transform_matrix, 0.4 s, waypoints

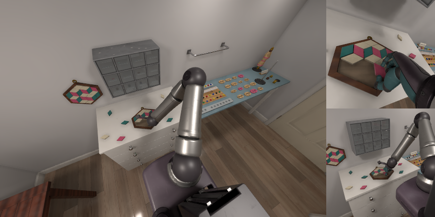R 500 17 23, 10 18 -98, 86 -51 0, 17, tips 17 24 107, 18 68 108, 6 44 67, -10 41 59, -22 41 54. Base. Camera 12 121 796, 57 -26 -78, -42 -91 0
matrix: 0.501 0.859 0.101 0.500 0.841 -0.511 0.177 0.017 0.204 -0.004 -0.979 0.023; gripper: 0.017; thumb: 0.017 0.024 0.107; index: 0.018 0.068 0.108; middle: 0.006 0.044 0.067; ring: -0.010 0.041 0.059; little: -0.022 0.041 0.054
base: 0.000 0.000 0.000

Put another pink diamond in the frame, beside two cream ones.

matrix: 0.501 0.859 0.102 0.502 0.841 -0.512 0.177 0.015 0.204 -0.003 -0.979 0.016; gripper: 0.016; ring: -0.010 0.041 0.060; little: -0.021 0.041 0.054
